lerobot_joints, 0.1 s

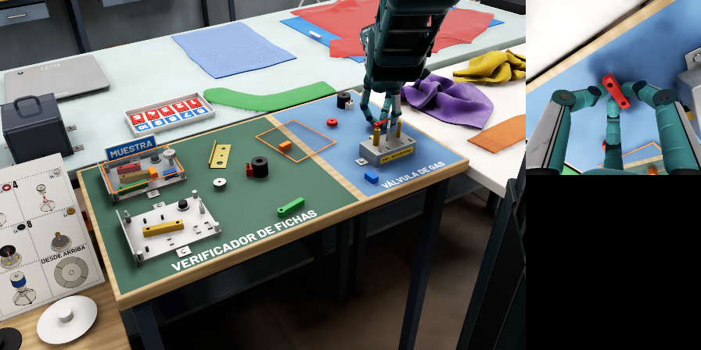R joints 81 37 46 -22 -48 -144, 138 -549 897, 0 0 -100, 29 96 0, 17, tips 0 -17 153, 18 10 153, -11 7 153. Torso joints 813. Base. Camera 105 513 1479, 26 -77 -58, -96 -27 -6
{"j1.pos": 80.8, "j2.pos": 36.6, "j3.pos": 46.4, "j4.pos": -22.1, "j5.pos": -48.0, "j6.pos": -144.1, "grip.pos": 11, "thumb_x.pos": 0.0, "thumb_y.pos": -16.5, "thumb_z.pos": 152.7, "index_x.pos": 17.8, "index_y.pos": 10.3, "index_z.pos": 152.7, "middle_x.pos": -11.3, "middle_y.pos": 6.5, "middle_z.pos": 153.0, "t1.pos": 813.0, "forward.pos": 0.0, "left.pos": 0.0, "turn_left.pos": 0.0}

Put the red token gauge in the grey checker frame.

{"j1.pos": 80.8, "j2.pos": 36.6, "j3.pos": 46.3, "j4.pos": -22.1, "j5.pos": -48.0, "j6.pos": -144.1, "grip.pos": 0, "thumb_x.pos": 0.0, "thumb_y.pos": -4.5, "thumb_z.pos": 147.7, "index_x.pos": 3.8, "index_y.pos": 2.3, "index_z.pos": 145.7, "middle_x.pos": 1.7, "middle_y.pos": -0.5, "middle_z.pos": 145.0, "t1.pos": 813.0, "forward.pos": 0.0, "left.pos": 0.0, "turn_left.pos": 0.0}
